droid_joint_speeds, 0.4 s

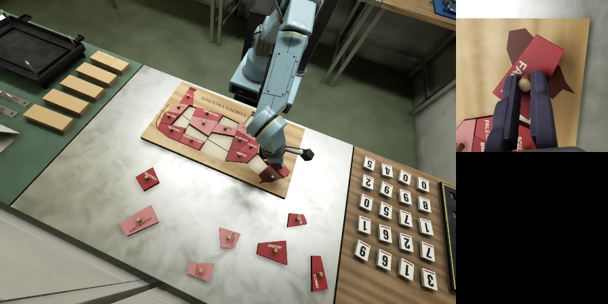R joints -19 39 -10 85 18 74 49, 601 217 101, -9 45 -89, 98 21 0, 10. Torso joints 415. Base. Camera 960 121 697, -48 -10 -87, -38 92 10

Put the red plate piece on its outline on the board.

[0.41, -0.26, 0.11, 0.52, -0.32, 0.12, -0.89, 1.00, 0.000, 0.000, 0.000, 0.000]
